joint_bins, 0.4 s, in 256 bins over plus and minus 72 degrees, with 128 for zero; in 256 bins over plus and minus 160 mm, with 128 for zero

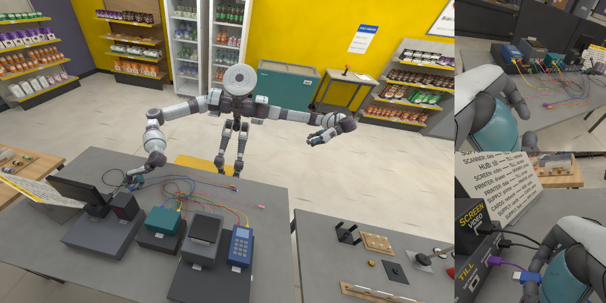R joints 111 57 -81 91 31 -87 142, 908 -505 61, 60 -4 -80, -5 -100 1, 3, tips 25 40 133, 27 72 136, 9 56 79. L joints 150 108 -87 107 140 -84 11, 442 520 346, -21 -73 -65, -97 26 1, 10, tips 24 -37 133, 26 -80 135, 9 -54 93. Torso joints 293. Base. Camera 1440 126 1013, -74 -9 -67, -20 98 9

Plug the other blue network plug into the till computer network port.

128 116 126 109 127 128 130 0 127 129 128 128 127 128 128 128 128 128 128 128 128 128 128 128 22 128 128 128 128 128 128 128 128 128 128 128 128 128
